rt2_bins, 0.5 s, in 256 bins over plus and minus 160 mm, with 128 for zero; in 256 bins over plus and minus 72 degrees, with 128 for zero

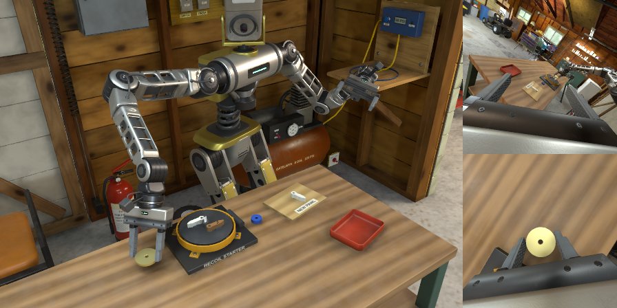R 321 -689 46, 22 -41 -89, -88 -47 0, 57. L 431 108 236, 28 -96 -7, -90 -29 32, 110. Base. Camera 1015 -1079 745, -61 62 -49, 73 69 -4

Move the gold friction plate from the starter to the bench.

0 128 128 107 128 128 128 141 128 128 128 128 128 128 0 128 128 128
